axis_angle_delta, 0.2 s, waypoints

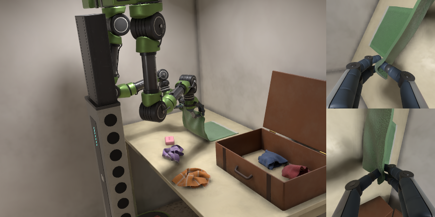R 431 -27 181, 61 22 -77, 72 26 64, 0, tips 0 -6 145, 12 7 148, -12 5 148. L 423 189 180, 67 -7 -74, -69 -41 -59, 0, tips 0 4 144, 12 -8 147, -12 -5 147. Base. Camera -469 -1557 815, 38 87 -31, 90 -43 -9

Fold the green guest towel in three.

right position: -0.8 0.1 -1.2; rotation: 0.98 -0.18 0.00 0.2; gripper: 0.0; thumb: 0.0 2.0 -1.2; index: 0.0 -1.8 -0.9; middle: 0.0 -1.9 -1.0
left position: -0.7 0.3 -1.1; rotation: -0.12 0.53 -0.84 1.8; gripper: 0.0; thumb: 0.0 -2.2 -1.3; index: 0.0 1.8 -0.9; middle: 0.0 1.8 -0.9
base: 0.0 0.0 0.0
